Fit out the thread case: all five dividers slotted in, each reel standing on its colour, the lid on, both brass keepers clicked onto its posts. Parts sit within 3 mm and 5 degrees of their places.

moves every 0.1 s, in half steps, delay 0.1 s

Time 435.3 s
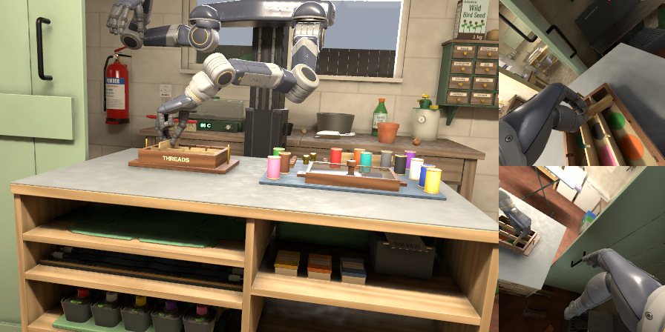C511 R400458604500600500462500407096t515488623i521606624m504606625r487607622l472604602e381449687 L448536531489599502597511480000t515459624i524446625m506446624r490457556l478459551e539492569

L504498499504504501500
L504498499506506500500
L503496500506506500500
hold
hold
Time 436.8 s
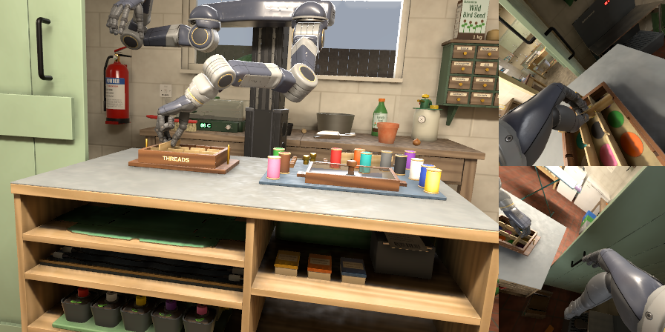C511 R400458604500600500462500407096t515488623i521606624m504606625r487607622l472604602e381449687 L448537531488599503596512476000t516459624i524446625m506446624r490457556l478459551e538492569

L507498501
L508498500
L506500500
L504500501t505466481i495521489e500492494
L501500501499500499500
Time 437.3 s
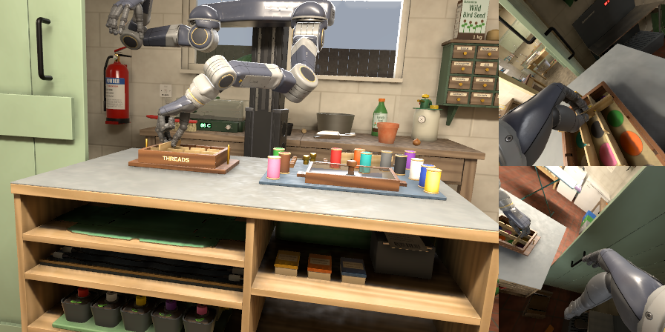C511 R400458604500600500462500407096t515488623i521606624m504606625r487607622l472604602e381449687 L448537531488599503596512476000t515458624i524446625m506446624r490457556l478459551e539492568

hold
L500500503
L499500501
L500500500
L503502500
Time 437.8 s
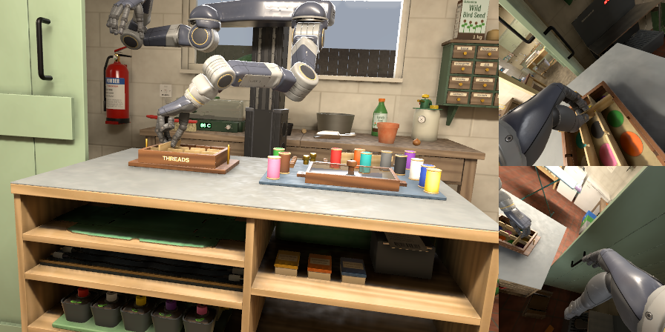C511 R401458604500600500462500407096t515488623i521606624m504606625r487607622l472604602e381449687 L448537531489599503596511476000t516459624i524446625m506446624r490457556l478459551e538491568

L504502499
hold
L506502500
L504504501
L506504503
L504504504
L503504503
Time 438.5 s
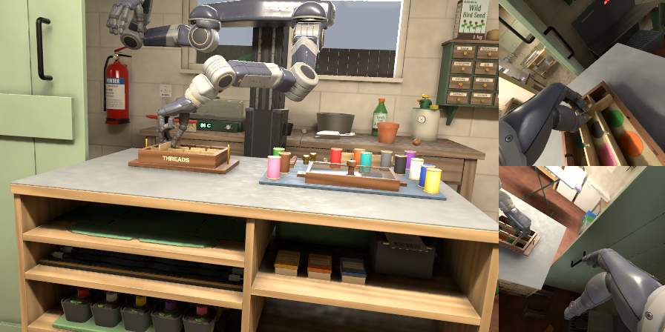C511 R400458604500600500462500407096t515488623i521606624m504606625r487607622l472604602e381449687 L448537531489599503596512476000t516459624i524446625m506446624r490457556l478459551e539492568

L503504500
L503506500
L503506500
hold
hold
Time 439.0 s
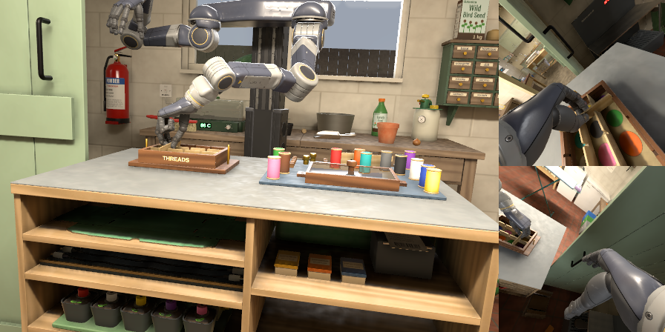C511 R401457604500600500462500407096t515488623i521606624m504606625r487607622l472604602e381449687 L448538531489599503596512476000t516459624i524446625m506446624r490457556l478459551e538491568

L504500501
L504494501
L503488500
L503484500t504466482i494522489
hold
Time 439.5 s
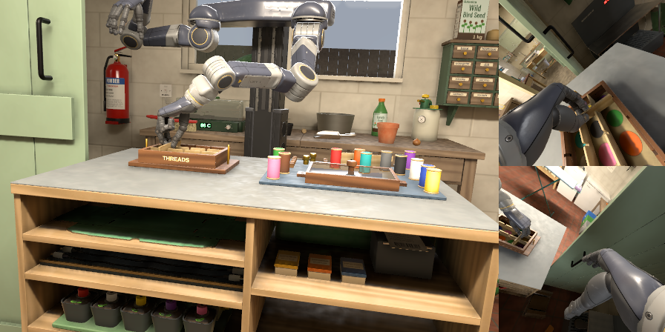C511 R400458604500600500462500407096t515488623i521606624m504606625r487607622l472604602e381449687 L448537531489599503596511476000t516459624i524446625m506446624r490457556l478459551e538491568

hold
hold
hold
L499498501499498499500
L497498503497496497500
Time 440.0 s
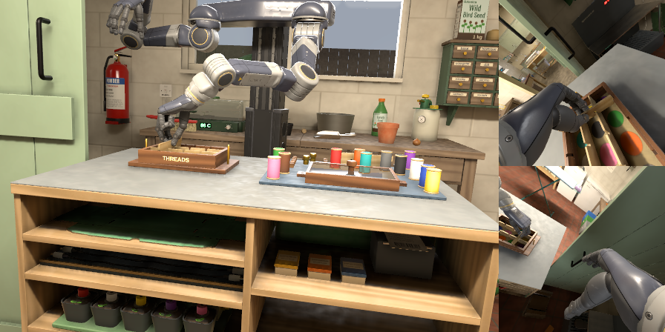C511 R400458604500600500462500407096t515488623i521606624m504606625r487607622l472604602e381449687 L448536531489599503596511476000t515459624i524447625m506446624r490457556l478459551e538491568

L497498503497496497500
hold
hold
hold
hold
L503496500500498500500t505465481i495521488m499515491
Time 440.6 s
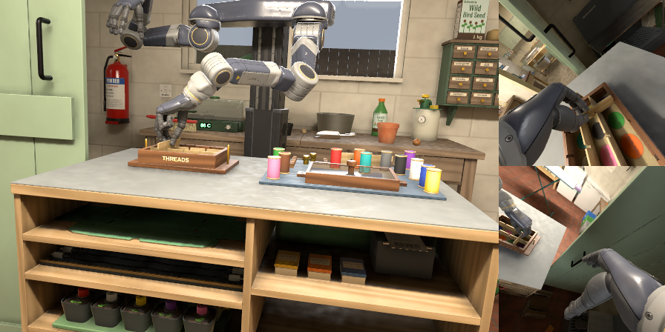C511 R400458604500600500462500407096t515488623i521606624m504606625r487607622l472604602e381449687 L447536531491600501597509478000t515459624i524447625m506446624r490457556l478459551e538491568

hold
L503498500
Li496520489m500517490
hold
hold
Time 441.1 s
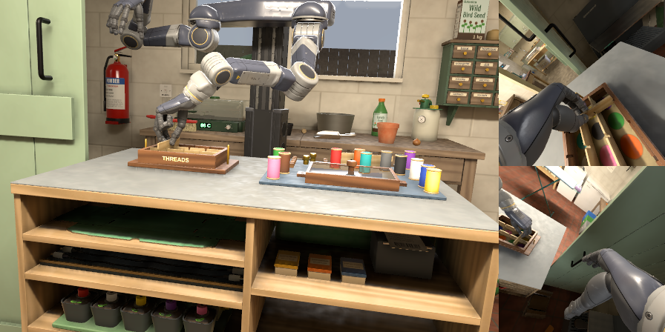C511 R400458604500600500462500407096t515488623i521606624m504606625r487607622l472604602e381449687 L447536531491600501597509479000t514459624i524447625m506446624r490457556l478459551e538491568

L501502501500500497500i495520489m498515491
L501504504501498496500
L501504504
L504506501m496514492
hold
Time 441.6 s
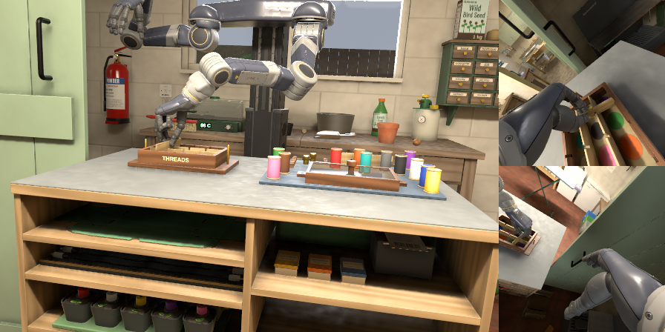C511 R400458604500600500462500407096t515488623i521606624m504606625r487607622l472604602e381449687 L447537531493600502598507480000t515459624i522447624m509446624r490457556l478459551e537490568

L507502501
L508504500
L508504500
L510504499
Lt507465481i497519490m496515492
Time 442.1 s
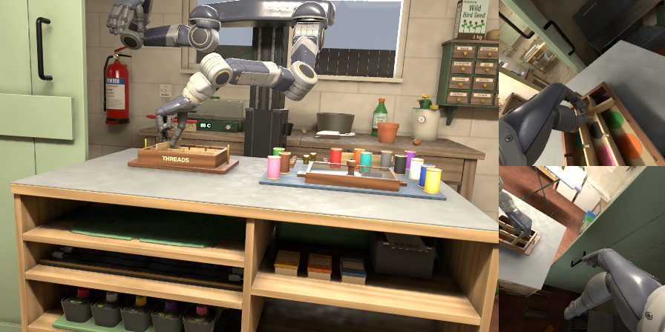C511 R400458604500600500462500407096t515488623i521606624m504606625r487607622l472604602e381449687 L448537531492600502598508480000t514459624i522447624m509446624r490457556l478459551e538491568

L507504501
L504504501m497516491
L500504500m499518489
hold
L499504501
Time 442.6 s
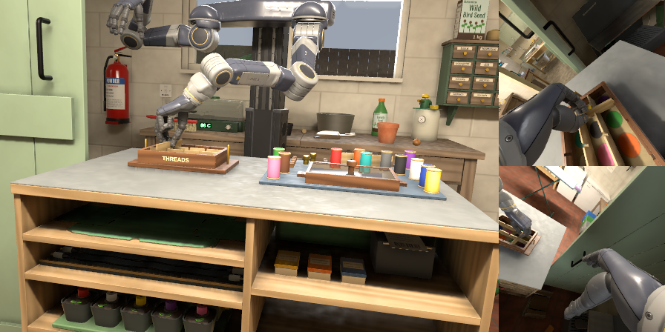C511 R401457604500600500462500407096t515488623i521606624m504606625r487607622l472604602e381449687 L448537531493600502598508480000t514459624i522447624m507446624r490457556l478459551e538491568

L496506501t508465481m498516491
L500506500
hold
L506508497
Lm499517490
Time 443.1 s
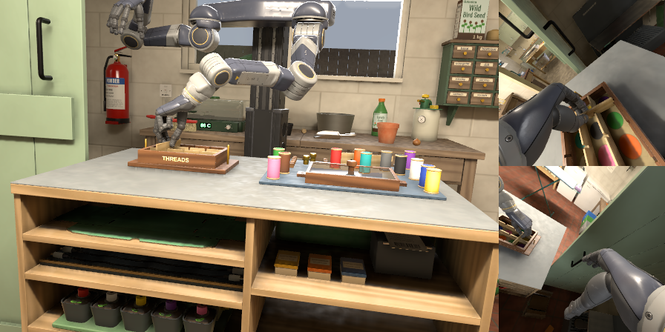C511 R401457604500600500462500407096t515488623i521606624m504606625r487607622l472604602e381449687 L447537531493600502598508480000t514459624i522447624m506446624r490457556l478459551e537490568

L507508499
L506508500
L506508503
L506510503
hold
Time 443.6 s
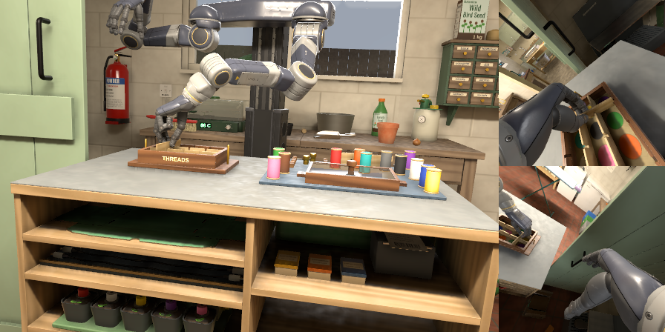C511 R400458604500600500462500407096t515488623i521606624m504606625r487607622l472604602e381449687 L447537531492600502598508480000t514459624i522447624m506446624r490457556l478459551e538491568

L506514500
L506516500
L506518500
hold
hold
